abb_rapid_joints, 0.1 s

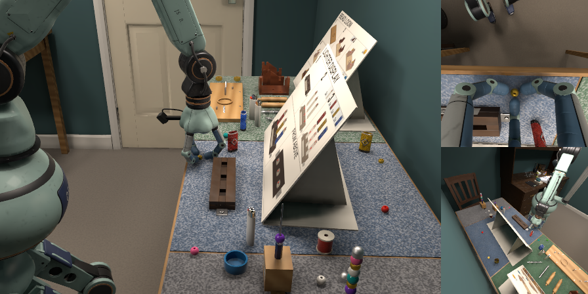R joints -1 29 121 0 21 -39, 389 6 2, 0 0 -100, 78 63 0, 22, tips 0 -19 132, 17 9 132, -16 10 132. Torso joints 248. Base. Camera 112 -912 548, 30 83 -47, 94 -34 0
MoveAbsJ [-0.7,29.1,120.8,0.2,21.1,-38.6], vmax, fine, tool0;
g_MoveTo 21.9;
Set_thumb [0.0,-18.8,132.1];
Set_index [16.7,9.2,132.5];
Set_middle [-16.4,9.7,132.3];
Set_torso [247.9];
Set_base [0.0,0.0,0.0];

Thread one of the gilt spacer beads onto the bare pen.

MoveAbsJ [-0.7,29.7,120.7,0.1,20.4,-38.6], vmax, fine, tool0;
g_MoveTo 21.7;
Set_thumb [0.0,-18.9,132.1];
Set_index [16.2,9.1,132.3];
Set_middle [-15.8,9.1,132.2];
